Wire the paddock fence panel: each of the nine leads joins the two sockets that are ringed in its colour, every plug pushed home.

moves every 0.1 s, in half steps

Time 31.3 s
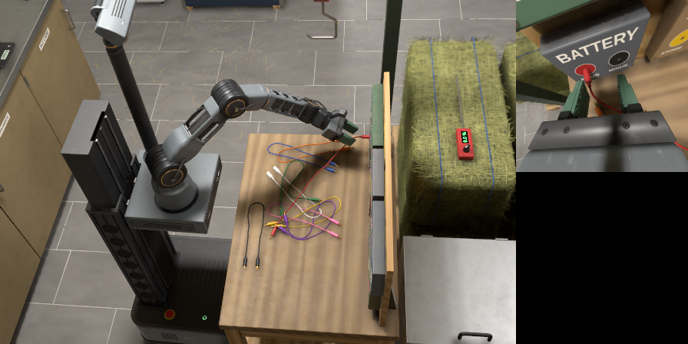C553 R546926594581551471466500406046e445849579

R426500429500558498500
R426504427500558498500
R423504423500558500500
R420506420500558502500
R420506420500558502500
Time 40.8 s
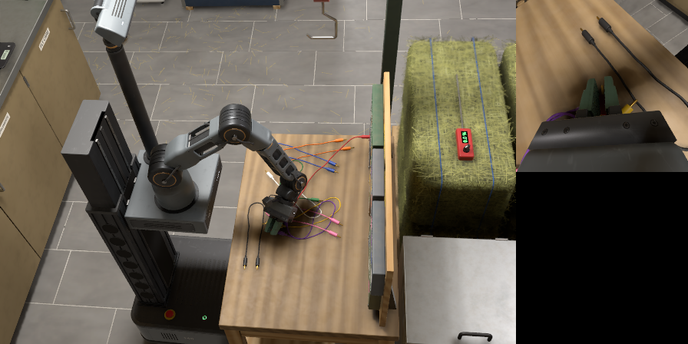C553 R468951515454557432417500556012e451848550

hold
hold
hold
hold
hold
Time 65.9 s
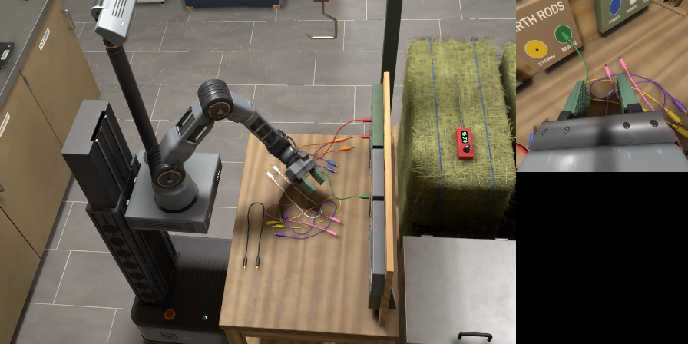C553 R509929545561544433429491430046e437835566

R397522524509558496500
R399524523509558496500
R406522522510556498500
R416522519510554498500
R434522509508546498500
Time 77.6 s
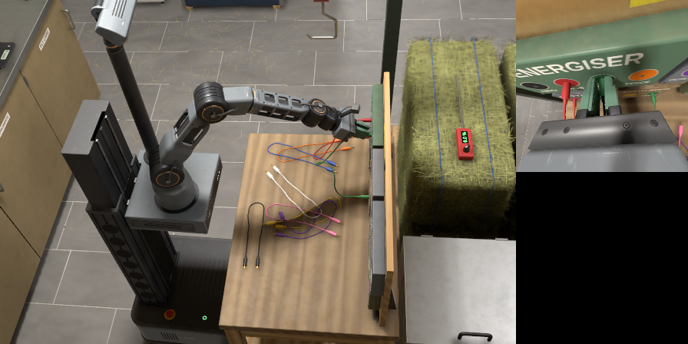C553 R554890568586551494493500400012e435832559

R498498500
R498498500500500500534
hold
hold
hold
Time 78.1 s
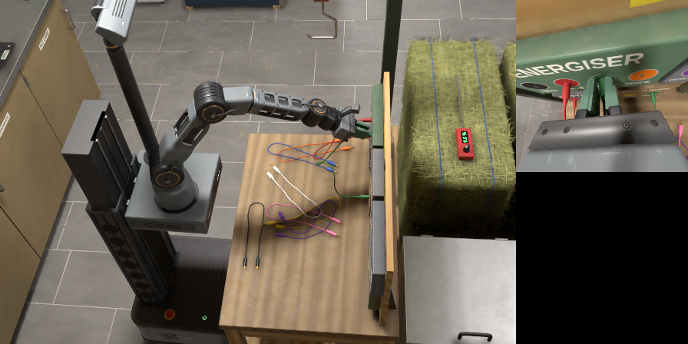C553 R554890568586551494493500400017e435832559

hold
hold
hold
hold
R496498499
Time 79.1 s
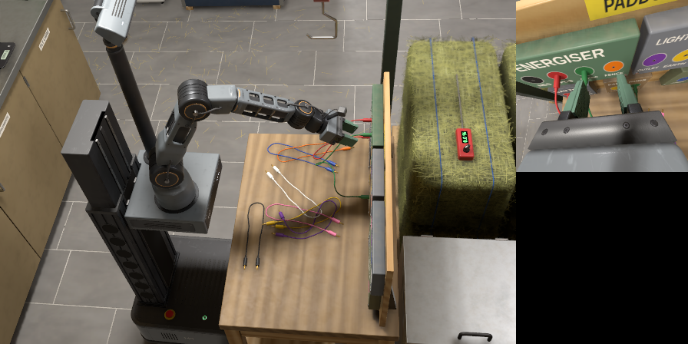C553 R542882557586549488487500401046e424825556

R448484409499514496500
R450492407498516499500
R450502407498516499500
R448516409498516500500
R449526411498516500500
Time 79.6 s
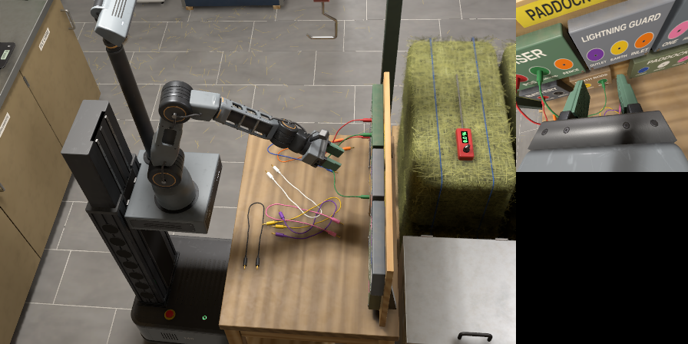C553 R528883533584548476473499404046e412820550

R450542419497516503500
R452558427497518505500
R457576438499518506500
R460586452499516506500
R466594469499514506500
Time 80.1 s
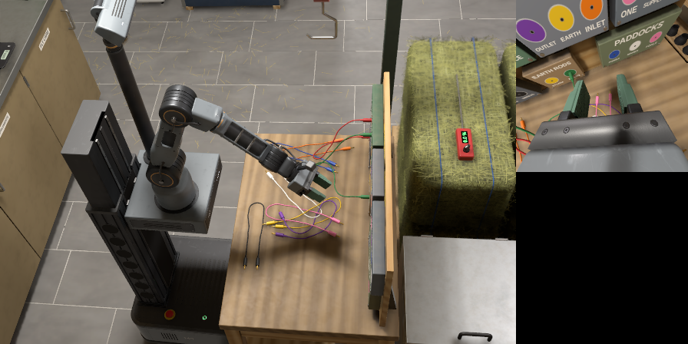C553 R516901516578551463459496409046e413820547

R469598481499514504500
R470600495499512504500
R471600509501510504500
R476594530500510502500
R482586547502510500500
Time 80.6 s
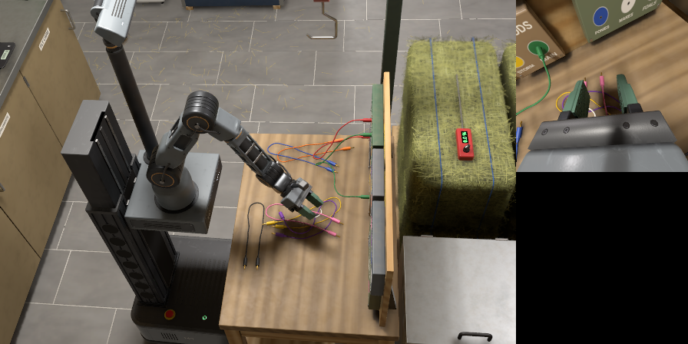C553 R509928519572553455450495414046e429827546

R494568563503510497500
R506550569503508495500
R517536554503504495500
R523528530503502497500
R519518510
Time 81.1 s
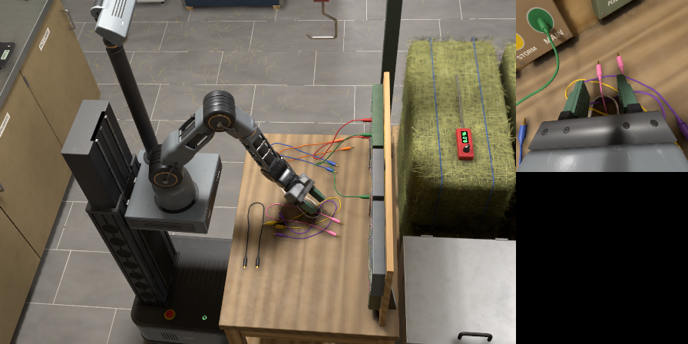C553 R512939532572552453445500416046e440836554

R511510504
R505502503500500500500
hold
hold
hold
R525514486500500500475
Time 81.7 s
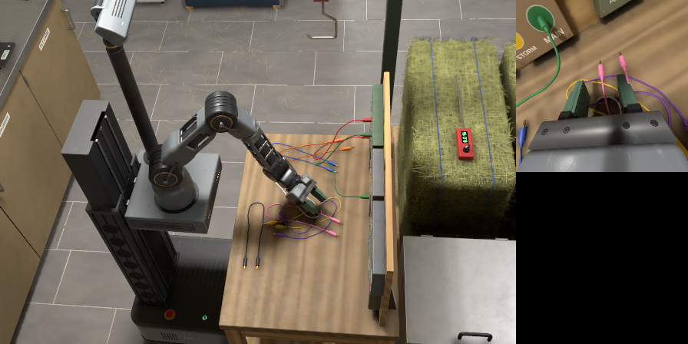C553 R513940532572552453445500416046e442838554

R551530474
R560540468
R553540471
R533536482
R513530495
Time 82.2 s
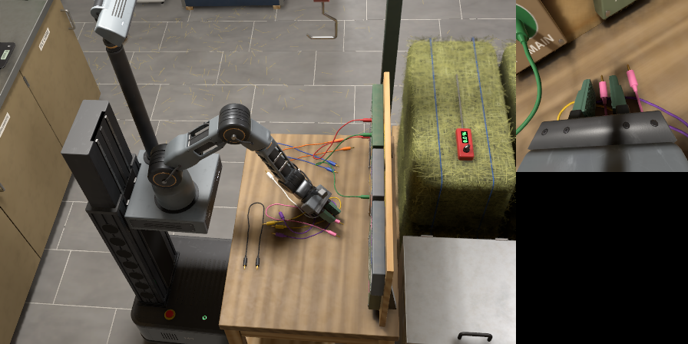C553 R526949525571552453445499416021e451849550

R502520500
R502512500
hold
hold
R500506500500500500490
R500506500500500500490
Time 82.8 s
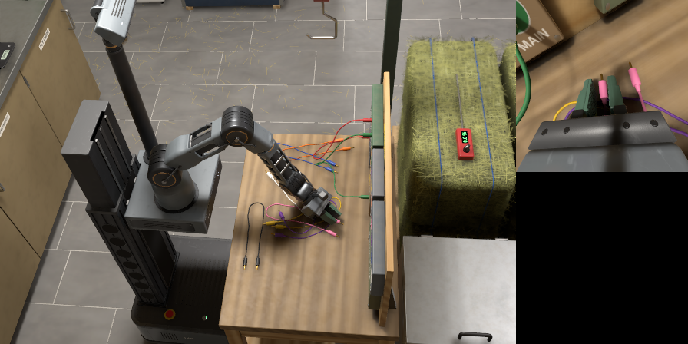C553 R526951525572551453445500416021e453851550

R500508500500500502490
hold
R499508496500500502492
R499508496500500502494
R499508496500500502494
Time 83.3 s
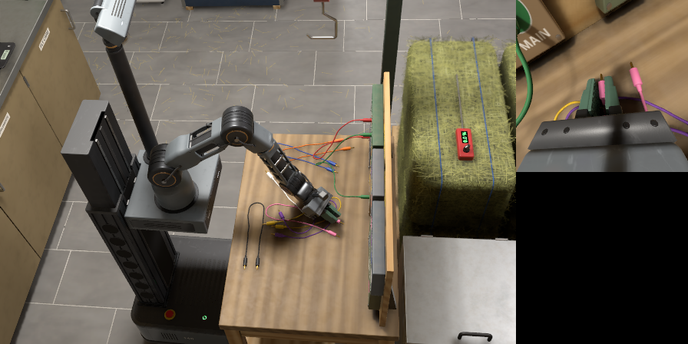C553 R526951526572551453446500416012e453851550

R499508496500500502494
hold
hold
R499506496
hold
hold
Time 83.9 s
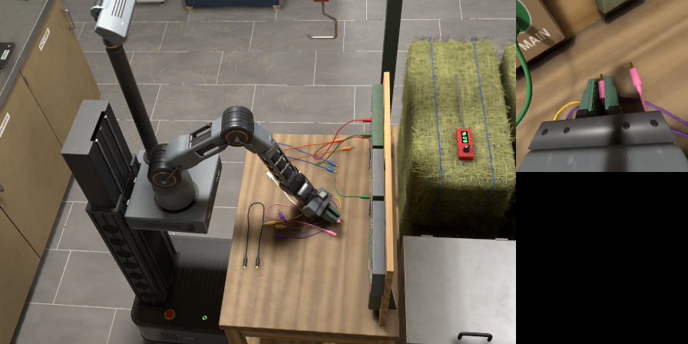C553 R526951526572551454446500416012e453850550

hold
R472480496498502500500
R448452496496504501500
R439416494496506501500
R439396485494506501500
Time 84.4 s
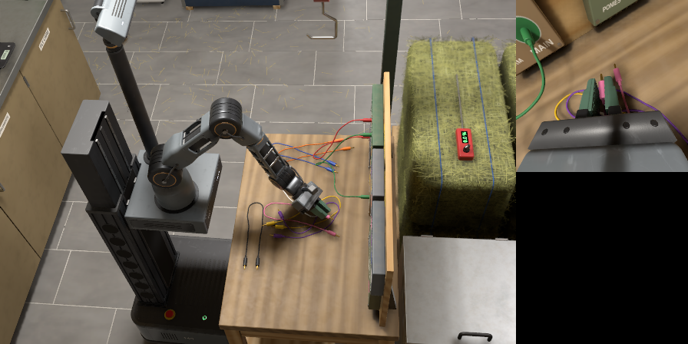C553 R516939524571551450443498418012e445841550

R443386476492508502500
R448382469492510502500
R453380466492508500500
R456378461491506498500
R457378457493506497500
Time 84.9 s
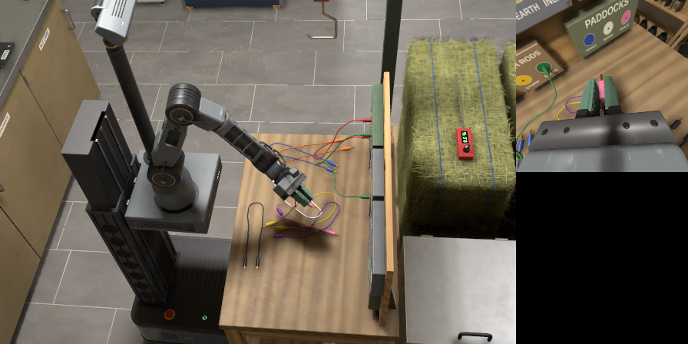C553 R502907516567547442438492422012e417821549

R461378456493506497500
R464378453493506496500
R464378453492506494500
R464380453490506494500
R467382454490504494500
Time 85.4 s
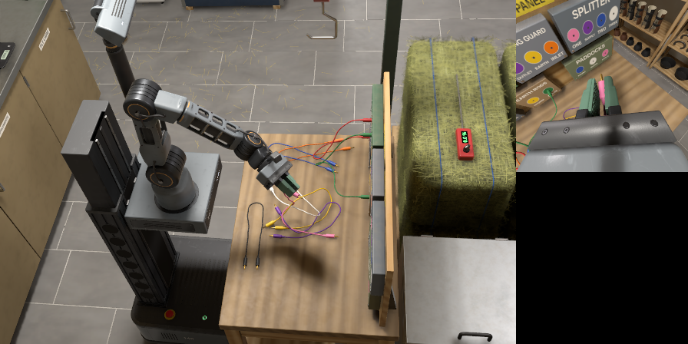C553 R492874503566539436434490426012e388816551

R472386459490504494500
R475396465492504494500
R481404472492504494500
R484412475493502496500
R488418482493502496500
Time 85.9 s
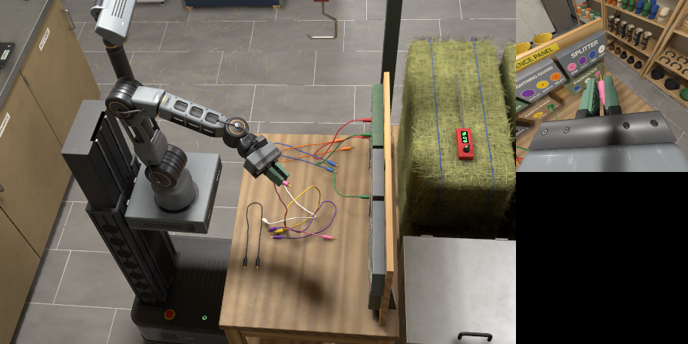C553 R486848495566531432431488428012e375817555

R493424487493500496500
R496430491495500495500
R496436493497498495500
R499440496497498495500
R501444498495498495500
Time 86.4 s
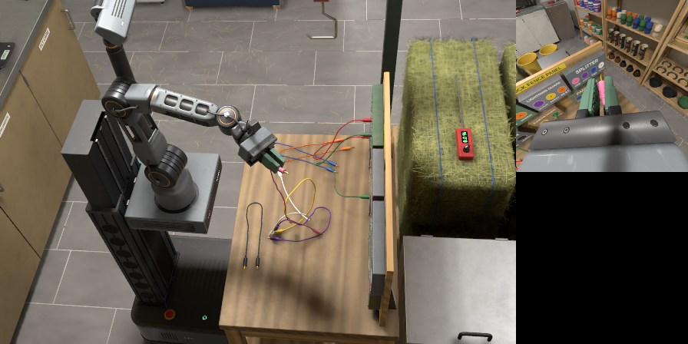C553 R484830493568525431431489428012e372818557

R504452499497496497500
R506456499497496497500
R508460500497496497500
R512466499498494499500
R508480498
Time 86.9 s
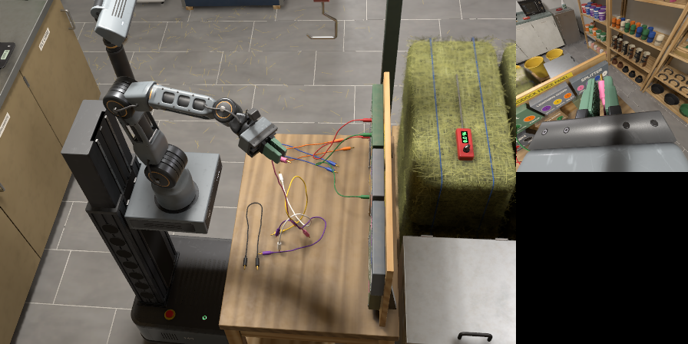C553 R487820493571522434434488426012e373817557

hold
hold
hold
hold
hold
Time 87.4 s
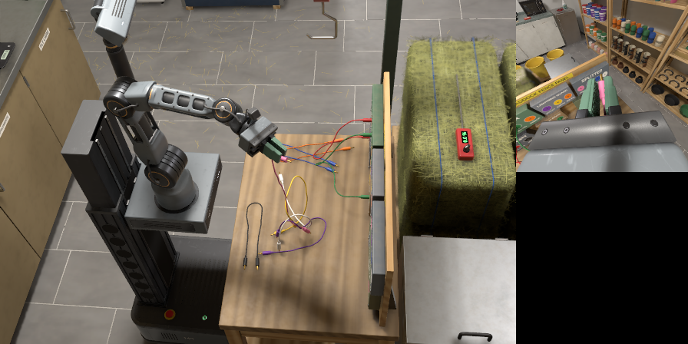C553 R487819493571522434434488426012e373817557

R519504495502494500500
R540516487502488500500
R552548478502486501500
R551578472503484505500
R548602466506484507500
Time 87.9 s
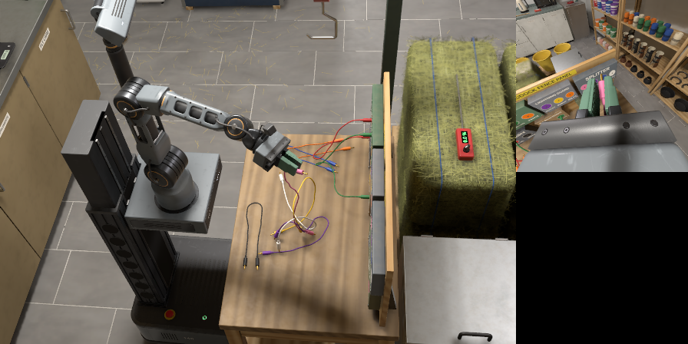C553 R498831488578526443444489418012e382816554

R544616459508484508500
R540624458509484510500
R533626457509484510500
R529630456508484508500
R525632455508484508500
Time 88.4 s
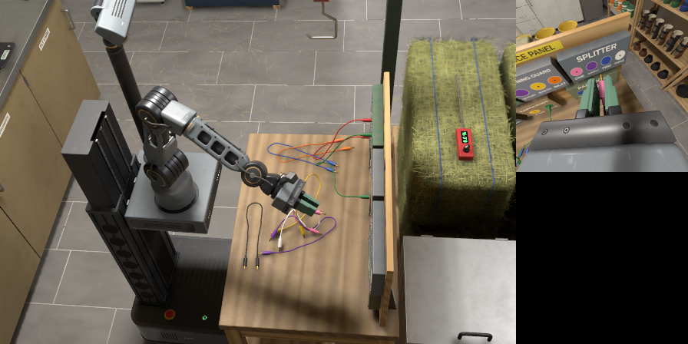C553 R507865476583536458458491410012e399817543

R525630455508484508500
R525630457508486506500
R527630457508486506500
R529632456506486507500
R533630455505484505500
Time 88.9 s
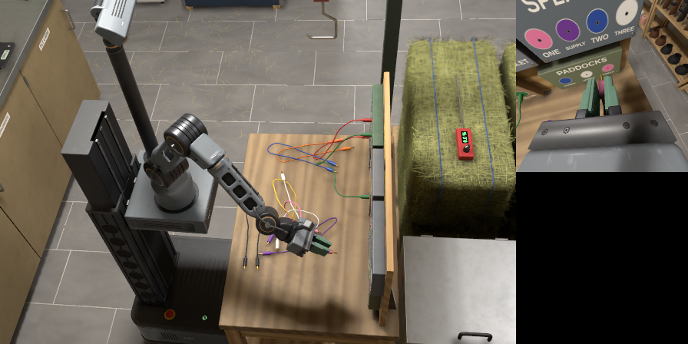C553 R515901464585544472471495404012e419827525

R537626457505482505500
R543620457507482504500
R549612462507482504500
R551582472505486503500
R549548482501492504500
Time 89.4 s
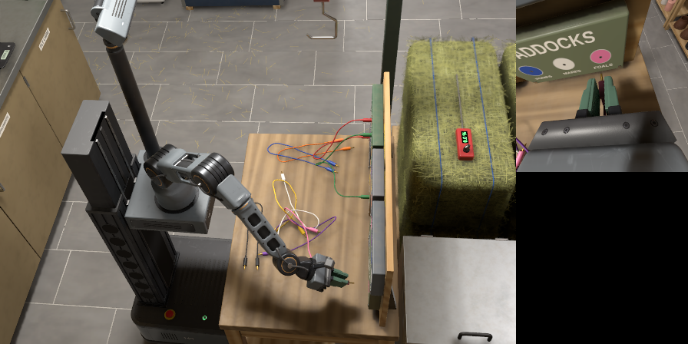C553 R527929454586549488486500401012e435851506

R537520491
R519506495500498500500
hold
hold
hold
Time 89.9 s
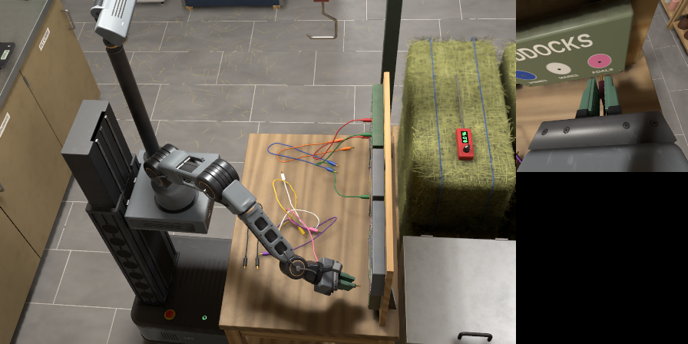C553 R531931453586549489488500401012e438856505

hold
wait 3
R514498499
R528498498500502498500
R526500498
R518500500
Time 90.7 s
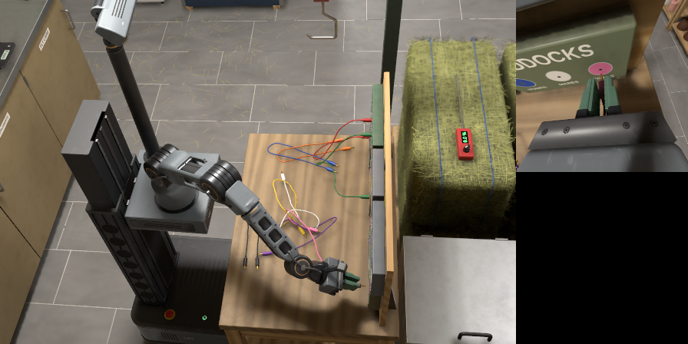C553 R535931453587549488487500401012e440859505

R516498498
R518502498
R522500497
R526500496
R530500497500500498500
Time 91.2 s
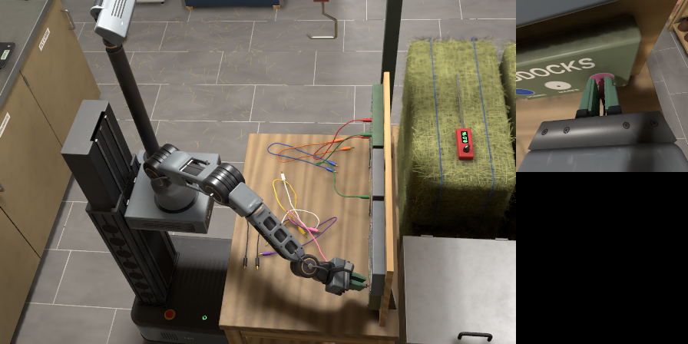C553 R540931452586549489487500401012e442862505

R532498497
R526498496499500496500
R522496497
R512496497497500497500
R500496500498500499500
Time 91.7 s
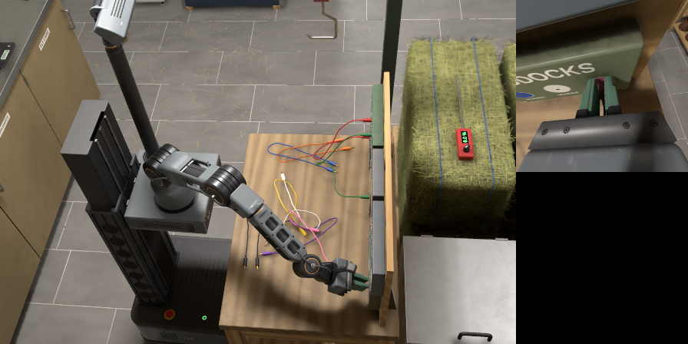C553 R541931452586550489487500401012e443864505

R498496500
hold
R500496500
hold
R498496499500500498510
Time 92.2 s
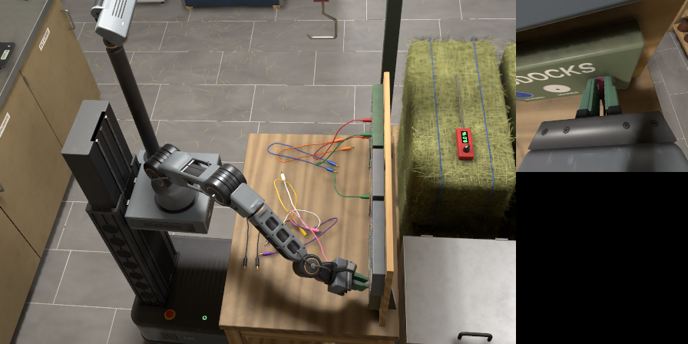C553 R541931452586549488487499401012e443863505

R498496499500500498509
hold
hold
hold
hold
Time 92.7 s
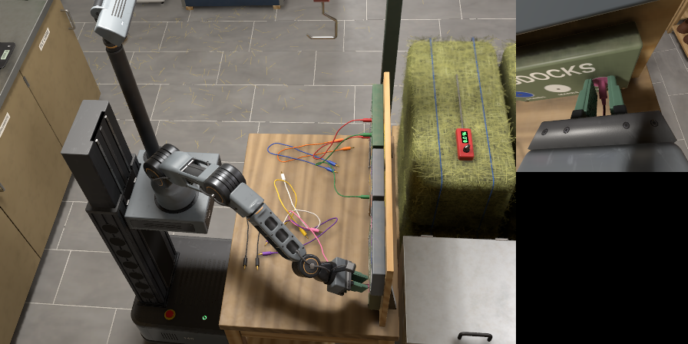C553 R541930452587549488487499401021e443863505

R498500500502502501497
R481488506
R462476515503506505500
R448472533506514515500
R444476552509522522500
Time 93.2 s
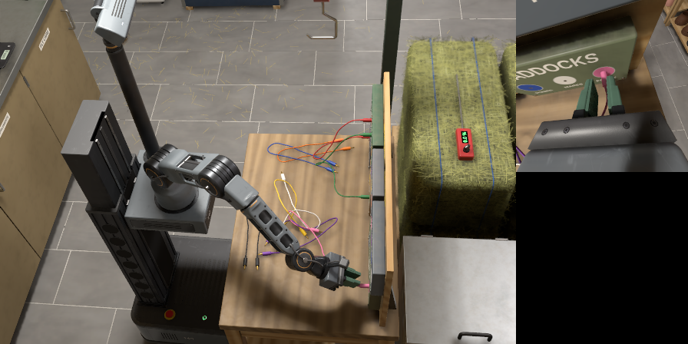C553 R534926455583554485481502402018e439853508

R446482568510528524500
R448488576509530522500
R449492580509530521500
R450496584508528519500
R450500585506528517500
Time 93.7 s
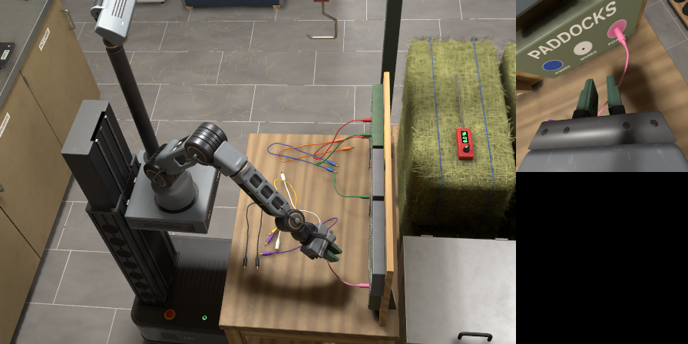C553 R520922475566569471456504410018e431835524

R449504590506530515500
R448508594503530512500
R446510597500532510500
R448510596500532508500
R446514597499530506500
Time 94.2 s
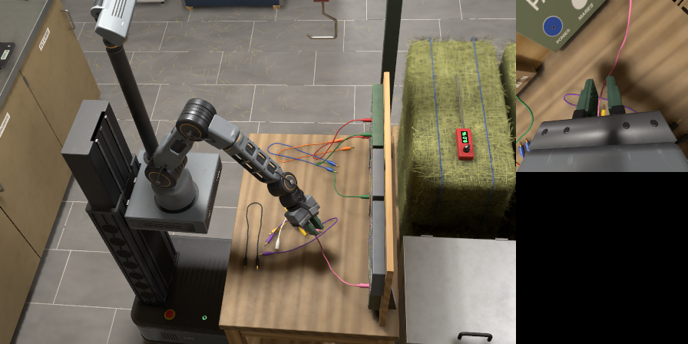C553 R507924500548576456432501427018e425826540

R446514595497528503500
R445516593496528501500
R444518595496528499500
R444520595496528499500
R445520591496528499500
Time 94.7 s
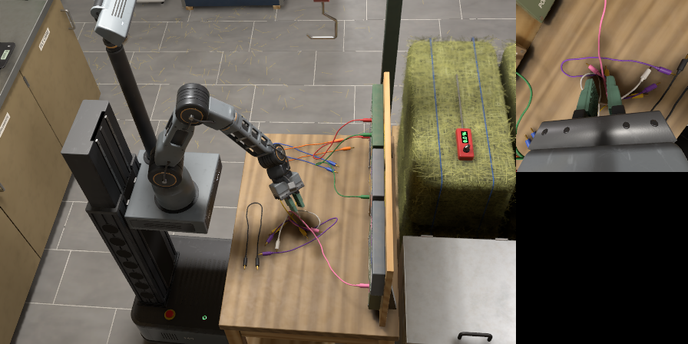C553 R492928525535574443416499446018e423824552

R445524591495530497500
R446528586495530497500
R450534577495530497500
R464540556496524499500
R481542531498514500500
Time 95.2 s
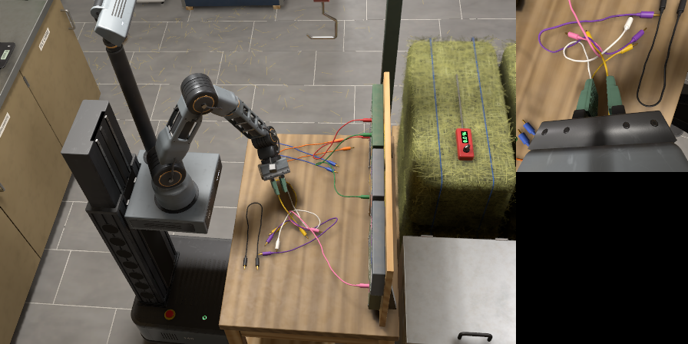C553 R480936546521571433405500469018e428828565

R491530514500506500500
R495516505500502500500
R497506503500502500500
hold
hold
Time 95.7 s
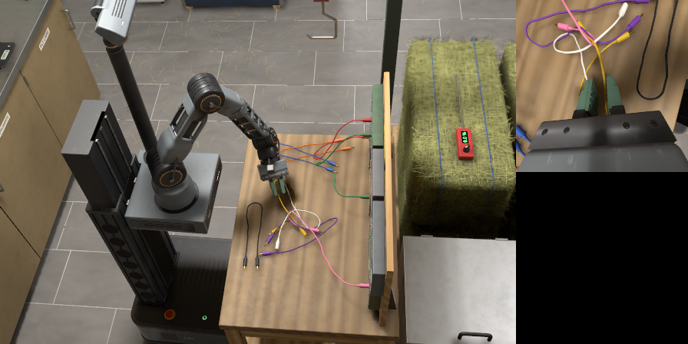C553 R478940548519571432404500473018e431831568

hold
R505474495503506497503
R508452490507516494500
R510456479510530490500
R513476475515542484500
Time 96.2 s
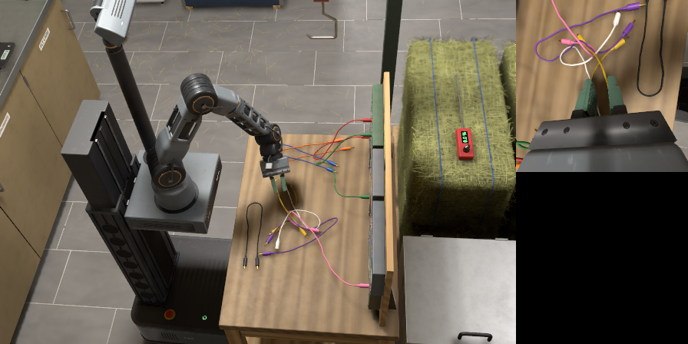C553 R480933545512574434401507489021e427828564

R516492472516546482500
R515498468516548482500
R517504467517550484500
R519506467518550481500
R521506464518550481500
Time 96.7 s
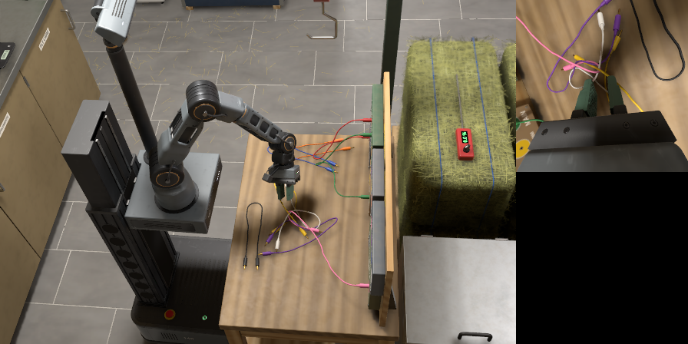C553 R484933537498583444409522536021e429828558

R521504464518550481500
R523504466518548481500
R525504466518548481500
R525506466518548481500
R525510467518548481500
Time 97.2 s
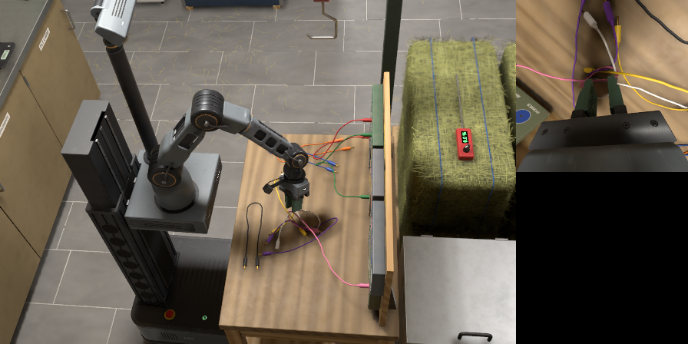C553 R490934527491592463440525576021e433830550

R528510469517548484500
R531508472517550484500
R533506474517550484500
R535504475517550484500
R540502478517548486500
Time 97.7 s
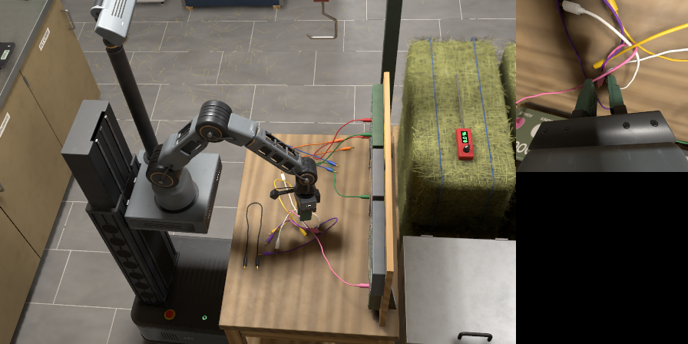C553 R499936520493598482485517597021e438834542

R543500480518548488500
R545502481518548488500
R542506484516544488500
R532518488512532491500
R523526493509520496500
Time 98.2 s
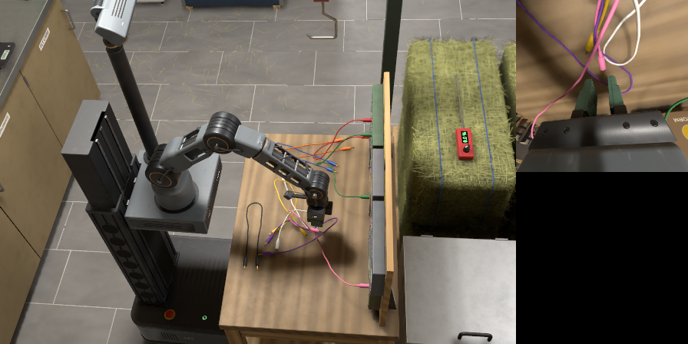C553 R510939515499600498524502597021e443841536

R513520495505512497500
R506510499503506497500
hold
hold
hold
R500514500
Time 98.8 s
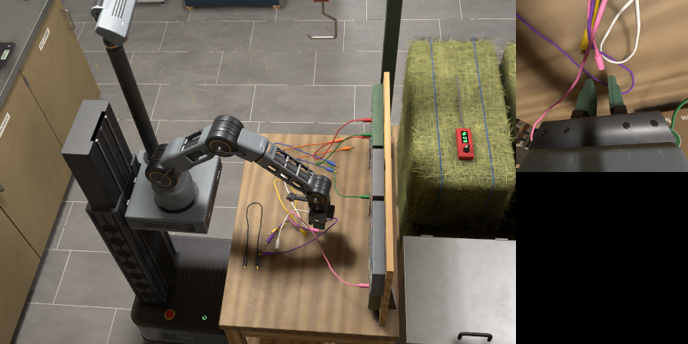C553 R511941515500600500528500596021e445843535

R500530500500498500500
R500544502
R500544502500498500500
R499540502
R500530500
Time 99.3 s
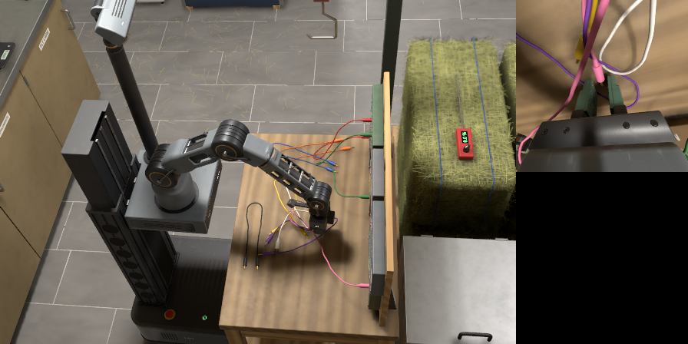C553 R511951515500600500526500596021e448848534

R500520500
R500512500
hold
hold
R500500500500500500479
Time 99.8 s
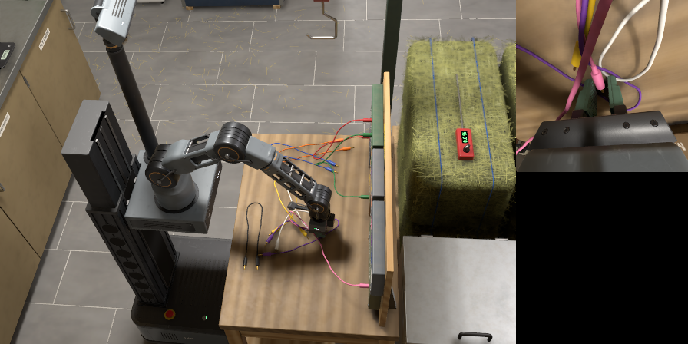C553 R511954515500600500526500596021e450849533

hold
R498500500
hold
hold
hold
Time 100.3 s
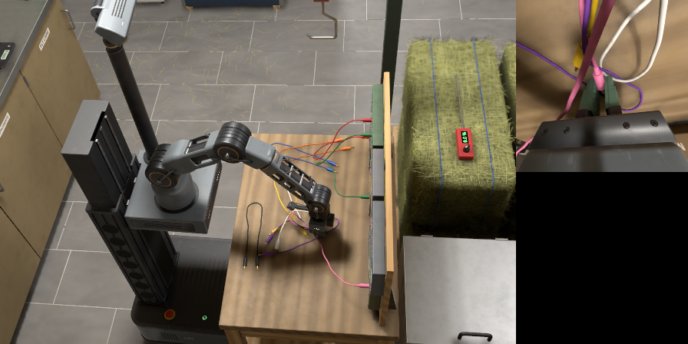C553 R511954515500600500526500596012e449849533

hold
hold
R499488502500496500500
R497476505500490500500
R499470513500474500500
R500474518500460500500
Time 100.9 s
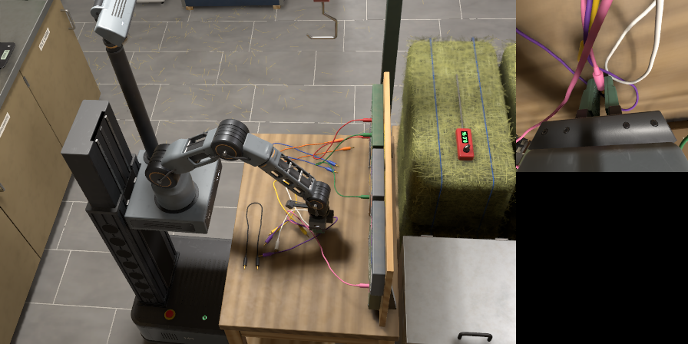C553 R510950517500600500517500599012e448847535

R498480525500448500500
R494486528500438500500
R491490531500432500500
R487496532500428500500
R484498530500428500500
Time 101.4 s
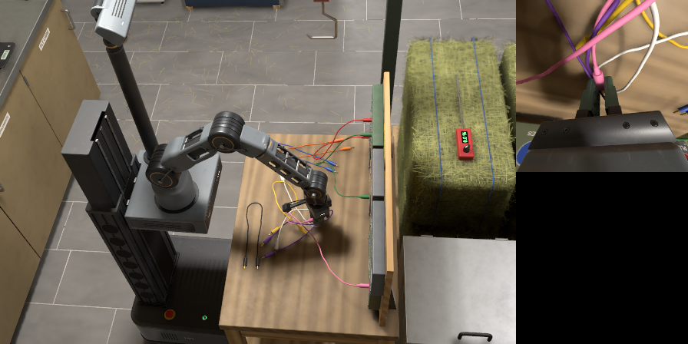C553 R509946524500600500459500591012e445843539

R482500527500428502500
R477502524500426502500
R474504522500426500500
R477508516502436500500
R480510511502450500500
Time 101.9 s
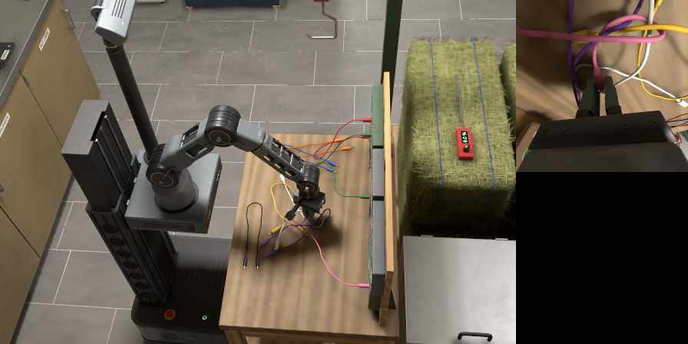C553 R503947531500600500412500547012e443840542

R487512505500468500500
R490512502500480500500
R496512501
hold
R500502500
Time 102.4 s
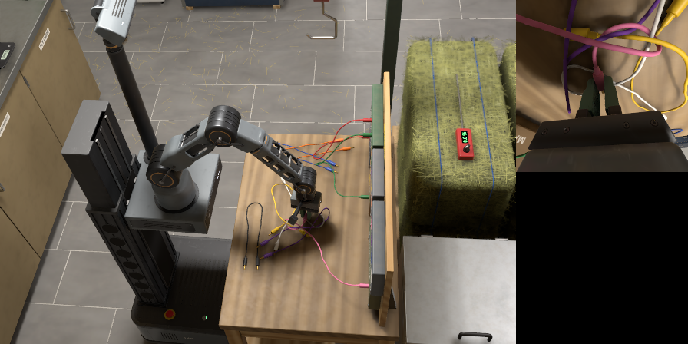C553 R501950532500600501405500531012e443840542

hold
hold
R500500500498500500512
hold
hold
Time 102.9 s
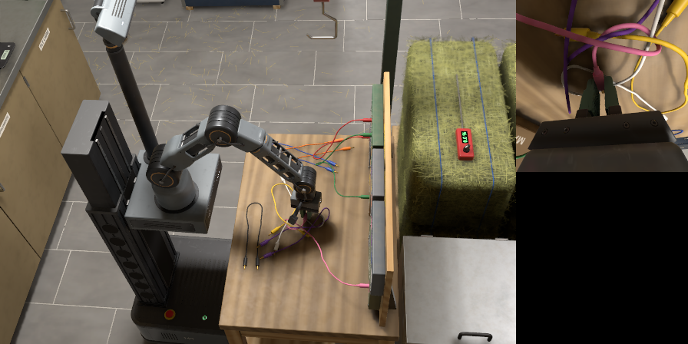C553 R501950532500600500405500531013e443840542

hold
hold
hold
R500486500
R500464500
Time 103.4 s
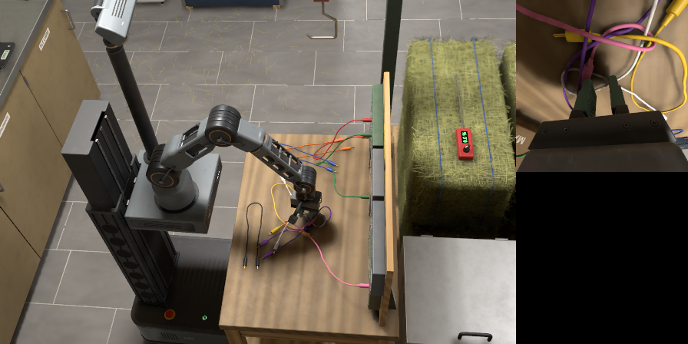C553 R501949532500600500405500531024e443839542

R500442500
R500428500
R500428500
R500440500
R500460500
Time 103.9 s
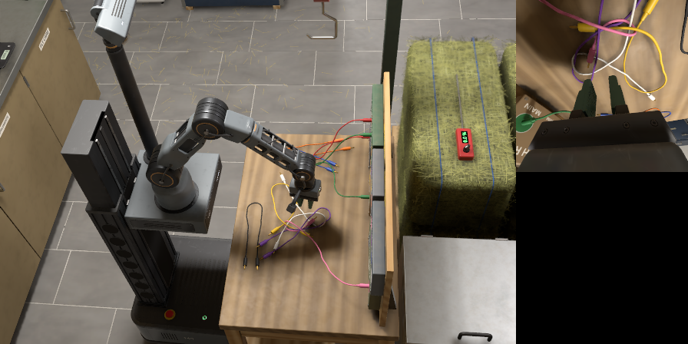C553 R501932532500600500405500531024e435832543

R502478500
R502488500
hold
hold
hold
